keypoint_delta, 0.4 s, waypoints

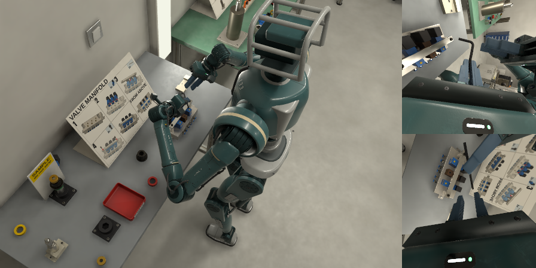R 33 1205 1030, -55 82 -16, -79 -58 -23, 25. L 17 1226 963, 51 49 71, 54 -82 18, 5. Base. Camera 1419, 6 84 54, 100 -7 0

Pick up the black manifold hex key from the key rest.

R495492486500499495499499498 L500500500497504499502496501 B500500500
